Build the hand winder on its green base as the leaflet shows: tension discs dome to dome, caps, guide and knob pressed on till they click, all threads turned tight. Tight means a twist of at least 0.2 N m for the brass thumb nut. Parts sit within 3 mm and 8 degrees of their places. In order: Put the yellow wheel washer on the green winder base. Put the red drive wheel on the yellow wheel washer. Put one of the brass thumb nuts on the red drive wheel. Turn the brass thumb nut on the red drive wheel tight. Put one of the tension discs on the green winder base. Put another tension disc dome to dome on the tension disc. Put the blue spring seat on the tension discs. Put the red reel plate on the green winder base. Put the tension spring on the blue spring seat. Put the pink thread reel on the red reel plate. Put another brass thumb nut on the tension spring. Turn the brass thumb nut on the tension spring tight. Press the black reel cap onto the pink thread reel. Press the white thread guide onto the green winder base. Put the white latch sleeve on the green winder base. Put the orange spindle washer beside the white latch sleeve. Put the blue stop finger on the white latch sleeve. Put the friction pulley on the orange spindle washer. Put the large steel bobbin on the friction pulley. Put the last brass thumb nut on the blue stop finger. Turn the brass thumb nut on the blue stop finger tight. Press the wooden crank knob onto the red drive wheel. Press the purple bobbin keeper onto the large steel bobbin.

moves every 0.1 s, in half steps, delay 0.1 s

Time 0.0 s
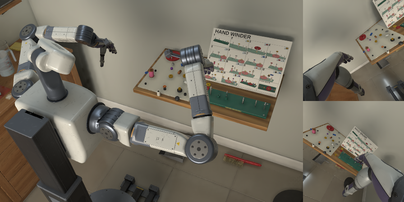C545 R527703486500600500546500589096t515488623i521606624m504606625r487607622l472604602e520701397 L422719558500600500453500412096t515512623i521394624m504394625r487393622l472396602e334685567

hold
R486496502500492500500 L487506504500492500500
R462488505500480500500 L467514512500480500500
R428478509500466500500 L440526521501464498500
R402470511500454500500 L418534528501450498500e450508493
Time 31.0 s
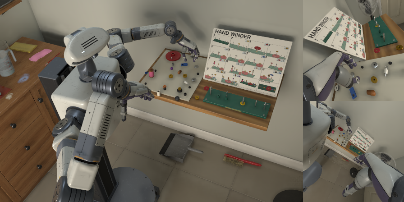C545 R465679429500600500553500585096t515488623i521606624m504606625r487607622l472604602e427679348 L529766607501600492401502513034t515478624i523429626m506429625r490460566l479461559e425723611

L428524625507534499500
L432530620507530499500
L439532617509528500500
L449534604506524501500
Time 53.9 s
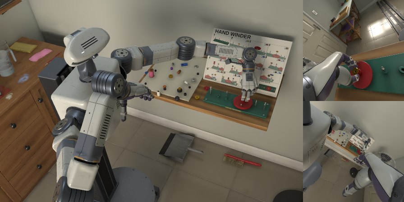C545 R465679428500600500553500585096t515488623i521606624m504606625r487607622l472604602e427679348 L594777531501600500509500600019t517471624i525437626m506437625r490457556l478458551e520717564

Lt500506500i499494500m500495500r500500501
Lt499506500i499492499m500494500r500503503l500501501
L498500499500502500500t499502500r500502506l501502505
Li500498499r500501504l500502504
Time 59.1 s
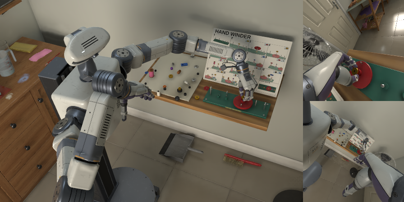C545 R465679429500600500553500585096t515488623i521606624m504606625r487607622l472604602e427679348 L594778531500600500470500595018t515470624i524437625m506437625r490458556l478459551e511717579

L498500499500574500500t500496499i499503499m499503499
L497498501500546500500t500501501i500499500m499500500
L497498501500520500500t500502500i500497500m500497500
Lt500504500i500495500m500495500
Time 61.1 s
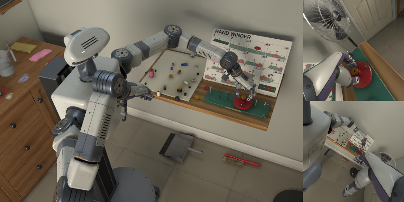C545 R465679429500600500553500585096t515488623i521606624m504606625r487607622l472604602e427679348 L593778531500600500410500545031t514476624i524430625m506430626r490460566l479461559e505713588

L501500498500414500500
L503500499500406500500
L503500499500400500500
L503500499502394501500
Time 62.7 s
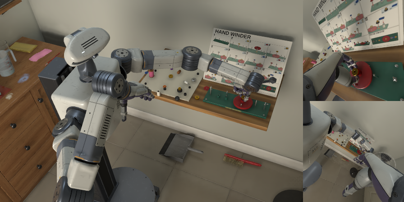C545 R465679429500600500553500585096t515488623i521606624m504606625r487607622l472604602e427679348 L594778532500600500508500400021t515474625i525438626m506438626r490460566l479461559e525720546

L498502499500608500500t501486497i499504498m500504497r500500497l500500498
L500500500500610500500t501484496i499507498m500507497l501500497e460480601
L500500500500610500500t500486496r500500497
L500500500500610500500r500500497l501499497
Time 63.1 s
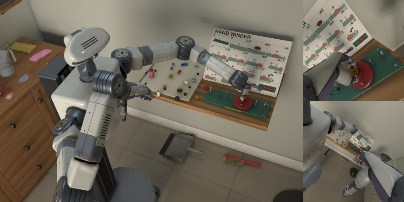C545 R465679429500600500553500585096t515488623i521606624m504606625r487607622l472604602e427679348 L594778531500600501440500420018t516471624i524438625m507438625r490460563l479461557e519718566

L500500500498610499500
L500500500497608501500r500500497l500500498
L497500501497606501500r500500497l500500498e458484557
L498500499498602499500
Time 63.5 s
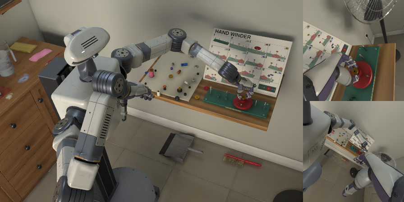C545 R465679429500600500553500585096t515488623i521606624m504606625r487607622l472604602e427679348 L594778531499600501400499491018t516470624i524437625m507438625r490460560l479461554e508715584

L500498500498590499500e478486527
L499498502498582499500t500488497i498508498r500499498l500499498
L500498500498576499500
L500500500498574499500
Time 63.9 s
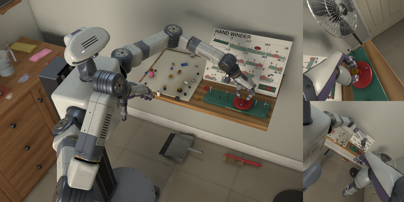C545 R465679429500600500553500585096t515488623i521606624m504606625r487607622l472604602e427679348 L594778531500600501409500541018t515470624i524437625m507437625r490459558l479460552e505713588

L500500500499574502500m499508497r500499499l500499499
L499498502499578502500
L500498500499588502500e532538454
L499500502500594500500r499498499l500499500
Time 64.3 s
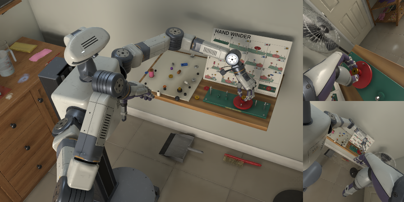C545 R465679429500600500553500585096t515488623i521606624m504606625r487607622l472604602e427679348 L594778531500600501449499586018t515470624i523437626m506438625r490458556l478459551e509718583

L499500502500596500500
L499500502500592500500t500490497i499507498m500506498
L500500500499570502500t500496499i500503499m500502499r500501500
L500500500500544500500t500501500i500499500m500499500r501501500l500501500
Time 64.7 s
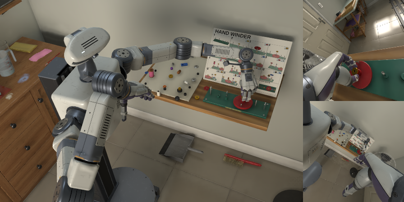C545 R465679429500600500553500585096t515488623i521606624m504606625r487607622l472604602e427679348 L594778531500600500500500600018t515471624i523437626m506437625r490457556l478458551e517721570

L499500502500520500500t500503500i500497500m500497500
Lt500504500i500495500m500495500
Lt500505500i500494500m500493500r500500503l501501503
Lt500503500m501494500r500501504
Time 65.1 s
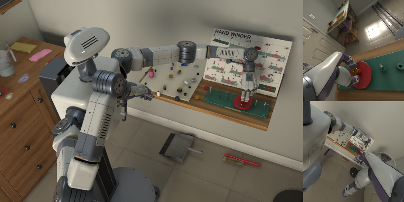C545 R465679429500600500553500585096t515488623i521606624m504606625r487607622l472604602e427679348 L594778532500600499514501599026t515474624i524433626m506433625r491458556l478459551e521721561

Lt500501500i500498500m501497500r499502508l501502506
Lm501500500
Lm500501500
L501500498r500500502l500500502
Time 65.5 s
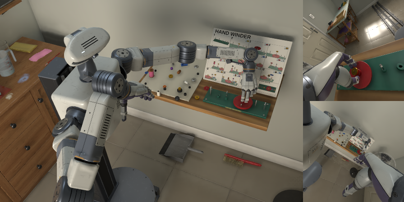C545 R465679429500600500553500585096t515488623i521606624m504606625r487607622l472604602e427679348 L594778531500600500513500599031t515476624i524430626m507429625r490460564l479461557e521721561

Lr500500502
Ll500500502
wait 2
L500500500500468500500
L500500500500436500500e450500598
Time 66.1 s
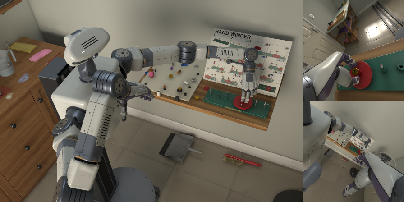C545 R465679429500600500553500585096t515488623i521606624m504606625r487607622l472604602e427679348 L594778531500600500513500599031t515476624i524430626m506430625r490460566l478461559e521721560

L498500504500412500500
L496498503500402500500
L498498499498404499500
L499498497498412499500
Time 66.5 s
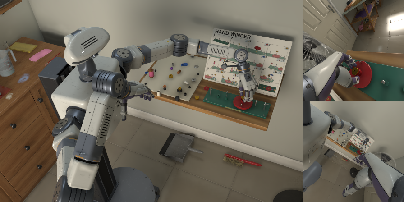C545 R465679429500600500553500585096t515488623i521606624m504606625r487607622l472604602e427679348 L594778532499600501463499593031t515476624i524430626m506430625r490460566l478461559e512720579

L499500497498418499500
L500500500499422497500
L500500500499424497500
L500500500498424499500
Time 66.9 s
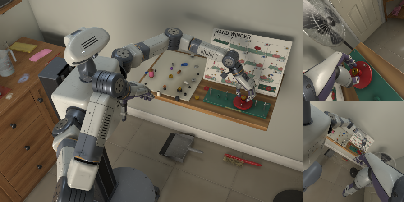C545 R465679429500600500553500585096t515488623i521606624m504606625r487607622l472604602e427679348 L594778531500600501418499558031t515476624i524430626m506430625r490460566l478461559e505716587

L501498498500418500500
L501498498500412500500
L501500498500404500500
L502502501500396500500e538510452
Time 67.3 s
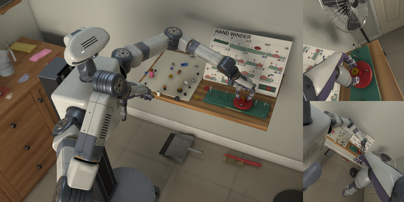C545 R465679429500600500553500585096t515488623i521606624m504606625r487607622l472604602e427679348 L594778531500600500400500507031t515476624i524430626m506430625r490460566l478461559e506716586

L502500501502392501500
L503500499502390501500
L501500498502390501500
L498502499502390501500e548516405
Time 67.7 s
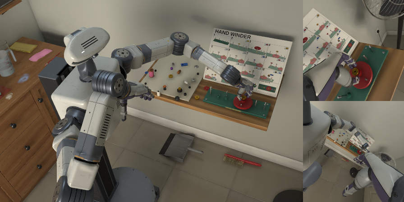C545 R465679429500600500553500585096t515488623i521606624m504606625r487607622l472604602e427679348 L594778531500600499420500440031t515476624i524430626m506430625r490460566l478461559e514719575

L498500499501390503500
L498500499501388503500t500499500i500502500m500501500
L498502499501398503500t500496500i500506500m500505500
L496502498501414503500t500496500
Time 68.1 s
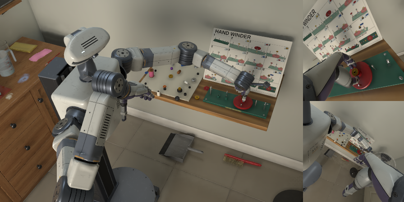C545 R465679429500600500553500585096t515488623i521606624m504606625r487607622l472604602e427679348 L594778531501600500482500402031t515476624i524430626m506430625r490460566l478461559e523722556

L496502498501444503500t500496500i500506500m500505500
L498500499500482500500t500496500i500506500m500505500e505492480
L500500500500532500500t500501500i500501500m500505500
L499500502500574500500t500499500i499503499m500501500
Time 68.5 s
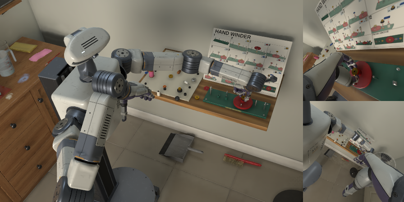C545 R465679429500600500553500585096t515488623i521606624m504606625r487607622l472604602e427679348 L594778531500600500522500402021t515472624i524436626m506436626r490460566l478461559e526722543

L500502500499600502500t501493498i499505498m500502498r500500499l501500499
L500502500500610500500t501489497i499506498m500504497r500500497l501500497
L500500500500612500500e458482606
L498500499500612500500i499506499m500504499r500500497
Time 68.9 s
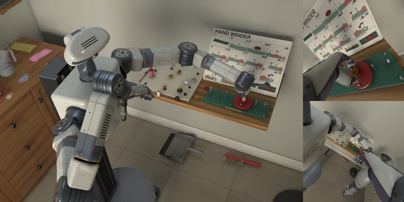C545 R465679429500600500553500585096t515488623i521606624m504606625r487607622l472604602e427679348 L594778531500600500464500407019t515472624i524438625m506437625r490460565l479461558e521722561

L500500500499610502500t500489498m500505499r500500497l501499497
L500500500497610501500t500488497i499508498
L500500500497612501500t500487497i499509497m499507498r500500497e450480573
L498500499498610499500r500499497l500500498
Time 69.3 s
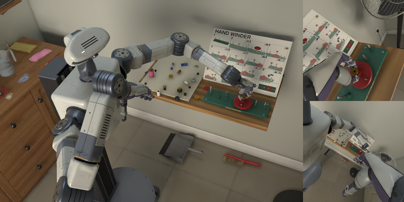C545 R465679429500600500553500585096t515488623i521606624m504606625r487607622l472604602e427679348 L594778531499600501410500457018t516471624i524438626m507437625r490460561l479460555e512718578

L498500499498602499500l500500498e468478542
L499500502498592499500m500506497r500499497
L499500502497582501500l500499498
L500500500497578501500
